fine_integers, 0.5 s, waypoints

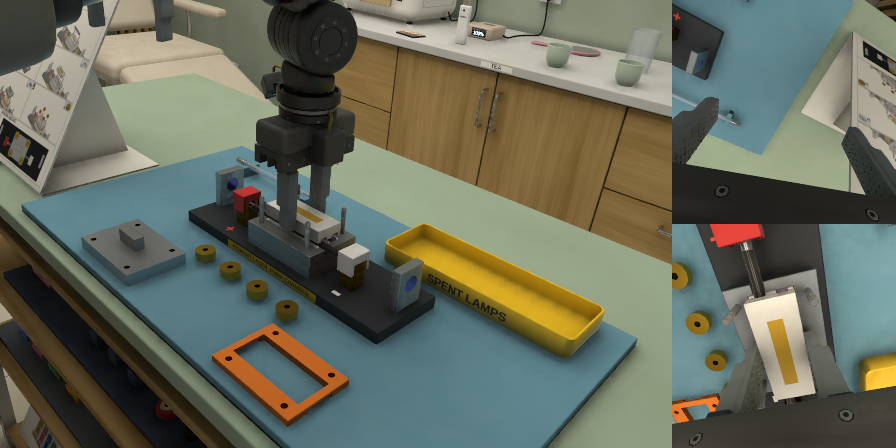R 591 -229 928, 0 0 -100, 97 -26 0, 37. L 627 69 1098, 0 0 -100, 0 100 0, 110. Camera 50 -554 1258, 78 40 -48, 49 -87 7
59101,-22877,92821,-24922,-19098,11,3658,62655,6938,109761,1,31413,-2,11000

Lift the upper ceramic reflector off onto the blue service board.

56996,-22285,97061,-24917,-19077,-56,2669,62614,6966,109813,9,31402,-12,11000
